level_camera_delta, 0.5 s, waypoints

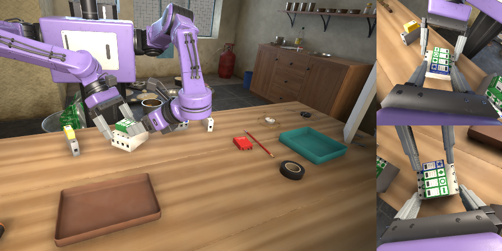R -187 342 590, 52 82 -25, -44 0 -90, 94. L -123 314 559, -74 57 36, 44 0 90, 58. Camera 382, 3 47 88, 100 -7 0

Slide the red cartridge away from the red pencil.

R478452515500500500500 L507477502499500500500
